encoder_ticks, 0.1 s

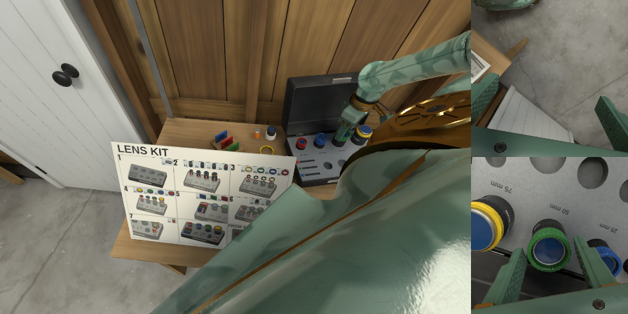R joints 46 100 -91 87 117 -50 -6, 207 -647 899, 0 0 -100, 0 100 0, 54. L joints 80 62 -66 127 140 -131 94, 363 268 1127, 0 1 -100, 30 95 1, 110. Torso joints 416. Base. Head -42 55. Camera 95 -49 1443, 43 -38 -82, -67 -74 0
2572,3182,1011,3036,3380,1480,1981,54,2959,2751,1298,3488,3635,559,3116,110,416,0,0,2048,1570,2673

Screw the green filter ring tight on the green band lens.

2588,3183,998,3033,3388,1478,1631,54,2959,2751,1298,3488,3635,559,3116,110,416,0,0,2048,1571,2673
